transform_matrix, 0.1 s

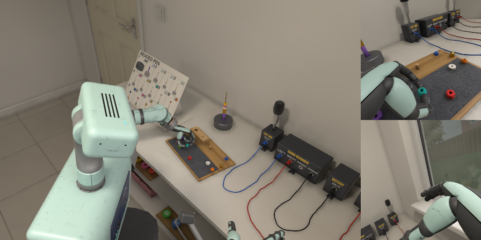R 433 -111 438, 36 82 -44, 93 -30 21, 81, tips 13 -10 103, 18 89 104, 3 90 105. L 246 544 41, 24 -52 -82, -90 -43 0, 5, tips 15 -25 90, 15 -50 92, 5 -37 55. Base. Camera 318 -456 981, -8 78 -62, 99 10 0
right matrix: -0.043 0.931 0.362 0.433 0.490 -0.297 0.820 -0.111 0.871 0.212 -0.443 0.438; gripper: 0.081; thumb: 0.013 -0.010 0.103; index: 0.018 0.089 0.104; middle: 0.003 0.090 0.105
left matrix: 0.357 -0.902 0.245 0.246 -0.738 -0.433 -0.517 0.544 0.572 0.004 -0.820 0.041; gripper: 0.005; thumb: 0.015 -0.025 0.090; index: 0.015 -0.050 0.092; middle: 0.005 -0.037 0.055
base: 0.000 0.000 0.000

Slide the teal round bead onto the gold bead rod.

right matrix: -0.042 0.931 0.362 0.433 0.490 -0.297 0.820 -0.112 0.871 0.212 -0.444 0.438
left matrix: 0.447 -0.838 0.313 0.274 -0.685 -0.546 -0.482 0.567 0.575 0.001 -0.818 0.067; gripper: 0.000; thumb: 0.015 -0.029 0.089; index: 0.016 -0.046 0.091
